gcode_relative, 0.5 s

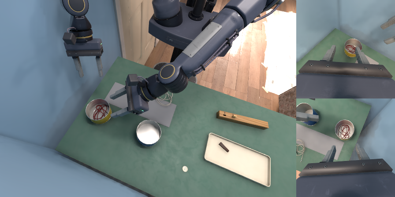R 599 -286 173, 42 21 -89, 44 -90 0, 60. L 681 -143 168, 42 -70 -58, -86 -51 0, 60. Camera 839 17 626, -44 -12 -89, -37 93 6

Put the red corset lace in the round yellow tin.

T1 G91 G1 X0.1 Y0.1 Z0.0
T2 G91 G1 X0.0 Y1.3 Z1.7
